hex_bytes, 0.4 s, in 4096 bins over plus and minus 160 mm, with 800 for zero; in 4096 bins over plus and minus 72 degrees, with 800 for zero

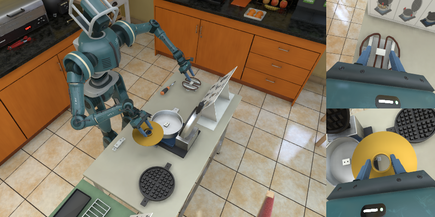R -83 1195 907, 53 79 -30, -51 1 -86, 54. L 232 1275 1513, 54 79 -30, -51 3 -86, 52. Base. Camera 1358, 1 74 68, 100 -1 0

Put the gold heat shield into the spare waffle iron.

8DD3348AA87680876497F800800800800800800863800800800
